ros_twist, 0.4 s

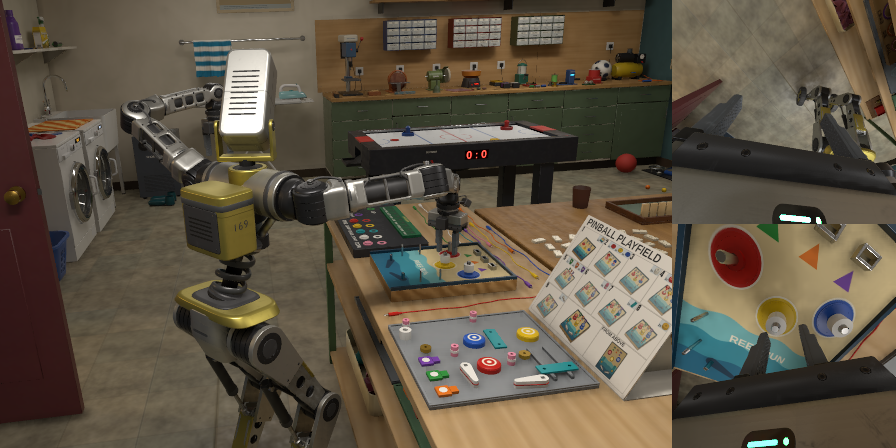R 551 -302 99, 1 0 -100, 4 -100 0, 41. L 294 448 359, 0 0 -100, 0 -100 0, 110. Base. Camera -912 -1145 748, 71 63 -32, 65 -76 -3

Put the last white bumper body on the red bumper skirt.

right_twist: {linear: {x: -0.169, y: -0.142, z: 0.014}, angular: {x: 0.02, y: -0.09, z: 0.64}}
right_gripper: {position: 0.041}
left_twist: {linear: {x: 0.000, y: 0.000, z: 0.000}, angular: {x: 0.00, y: 0.00, z: 0.00}}
left_gripper: {position: 0.110}
cmd_vel: {linear: {x: 0.000, y: 0.000}, angular: {z: 0.000}}
